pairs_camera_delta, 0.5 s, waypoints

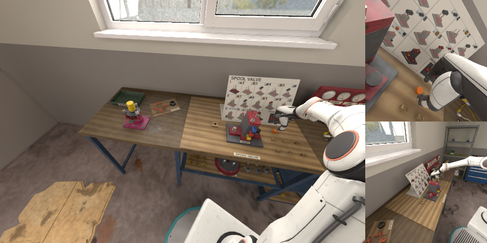R 615 27 788, 20 69 70, 20 -73 66, 26, tips 21 33 176, 22 99 178, 9 62 105, -14 57 94, -30 56 85. Base. Camera 687, 0 -69 -73

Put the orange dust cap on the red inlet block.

position x=+29 y=+12 z=+24 rotation rx=-1.0 ry=-0.7 rz=-16.0 grip=-19 thumb thumb_x=+0 thumb_y=+5 thumb_z=+0 index index_x=+0 index_y=-5 index_z=-1 middle middle_x=+0 middle_y=+0 middle_z=+1 ring ring_x=+0 ring_y=+1 ring_z=+0 little little_x=+0 little_y=+0 little_z=+0 | base forward=+0 left=+0 turn_left=+0.0
